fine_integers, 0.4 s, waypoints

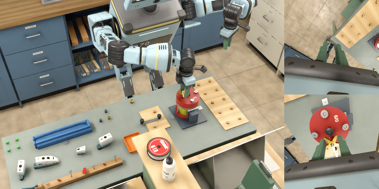R 528 -1 158, 0 0 -100, 100 -4 0, 34. L 368 328 220, 0 0 -100, 47 -88 0, 23. Base. Camera 1630 -660 1424, -65 26 -71, 39 92 -2
52846,-80,15821,22601,21815,50,3393,36763,32758,22020,-30469,-7561,21,2283,0,0,0

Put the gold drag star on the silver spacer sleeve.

52842,-86,15821,22601,21813,58,5993,36760,32732,22028,-30463,-7569,21,2283,7,-23,0
